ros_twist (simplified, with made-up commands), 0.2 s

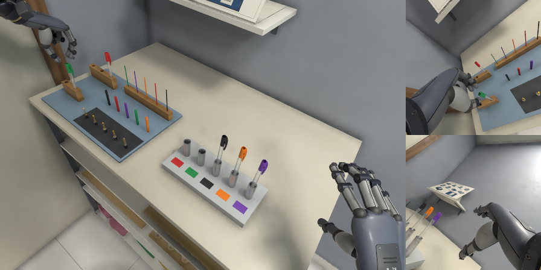R 542 -254 181, 67 61 -43, 32 28 90, 96, tips 15 -12 123, 21 106 124, 4 106 125, -13 107 122, -28 104 102. L 498 514 166, 0 0 -100, -100 -6 0, 22, tips 15 -28 124, 24 -65 126, 6 -65 125, -10 -40 66, -21 -39 59. Base. Camera 214 -183 553, 58 38 -72, 61 -79 8

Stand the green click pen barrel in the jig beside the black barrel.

right_twist: {linear: {x: 0.000, y: 0.000, z: 0.000}, angular: {x: 0.00, y: 0.00, z: 0.00}}
right_gripper: {position: 0.096}
right_thumb: {thumb_x: 0.000, thumb_y: 0.000, thumb_z: 0.000}
right_index: {index_x: 0.000, index_y: 0.000, index_z: 0.000}
right_middle: {middle_x: 0.000, middle_y: 0.000, middle_z: 0.000}
right_ring: {ring_x: 0.000, ring_y: 0.000, ring_z: 0.000}
right_little: {little_x: 0.000, little_y: 0.000, little_z: 0.000}
left_twist: {linear: {x: -0.003, y: -0.013, z: -0.067}, angular: {x: 0.00, y: 0.00, z: 0.02}}
left_gripper: {position: 0.022}
left_thumb: {thumb_x: 0.000, thumb_y: 0.000, thumb_z: 0.000}
left_index: {index_x: 0.000, index_y: 0.000, index_z: 0.000}
left_middle: {middle_x: 0.000, middle_y: 0.000, middle_z: 0.000}
left_ring: {ring_x: 0.000, ring_y: 0.000, ring_z: 0.000}
left_little: {little_x: 0.000, little_y: 0.000, little_z: 0.000}
cmd_vel: {linear: {x: 0.000, y: 0.000}, angular: {z: 0.00}}
